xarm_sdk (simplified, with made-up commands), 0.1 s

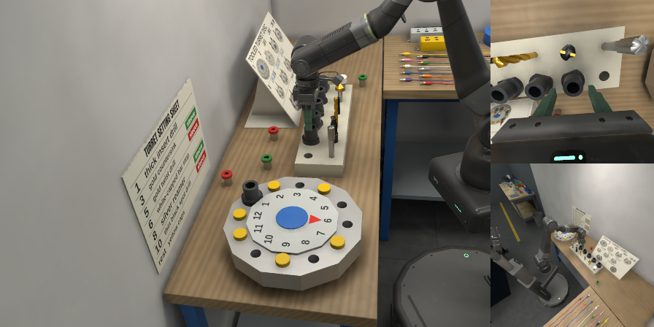R 497 -258 121, 0 0 -100, 41 91 0, 60. Base. Camera 781 919 895, -5 -80 -60, -98 16 -13
arm.set_servo_cartesian([497.1, -258.2, 121.0, 179.7, 0.2, 156.1])
arm.set_gripper_position(461)
base.move(0.0, 0.0, 0.0)

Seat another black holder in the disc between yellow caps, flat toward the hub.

arm.set_servo_cartesian([496.6, -258.1, 116.6, 179.7, 0.2, 156.0])
base.move(0.1, 0.0, 0.0)
